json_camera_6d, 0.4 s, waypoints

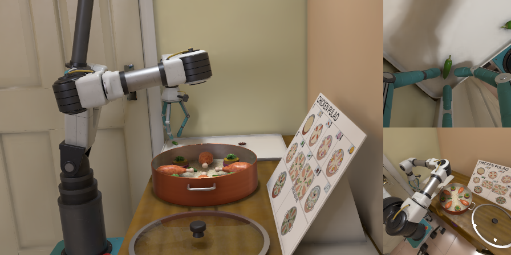R -74 30 1890, 2 94 33, -97 10 -21, 26, tips 0 -20 200, 17 10 200, -17 10 200. Base. Camera 549, -7 -97 -25
{"arm": {"position": [-0.074, 0.030, 1.890], "rotation": [0.229, 0.315, -0.921, -0.973, 0.098, -0.209], "gripper": 0.026, "thumb": [0.000, -0.020, 0.200], "index": [0.017, 0.010, 0.200], "middle": [-0.017, 0.010, 0.200]}, "base": [0.000, 0.000, 0.000]}

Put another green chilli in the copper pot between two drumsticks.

{"arm": {"position": [-0.077, 0.028, 1.905], "rotation": [-0.130, 0.261, -0.957, -0.990, 0.019, 0.139], "gripper": 0.026, "thumb": [0.000, -0.019, 0.200], "index": [0.016, 0.010, 0.200], "middle": [-0.017, 0.009, 0.200]}, "base": [0.000, 0.000, 0.000]}
